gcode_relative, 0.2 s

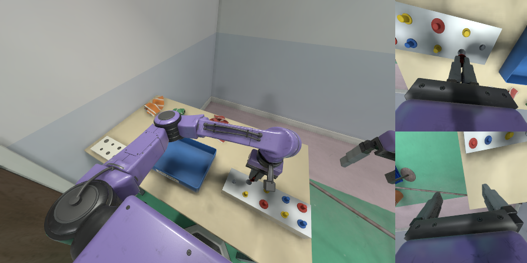R 499 -312 1038, 0 0 -100, 0 100 0, 94. L 404 -55 906, 0 0 -100, 0 100 0, 9. Base. Head 28 48. Camera 120 37 1389, 59 31 -74, 47 -88 0

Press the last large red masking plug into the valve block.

T2 G91 G1 X0.0 Y-0.4 Z-1.3 A0.0 B0.0 C0.0 S0.3
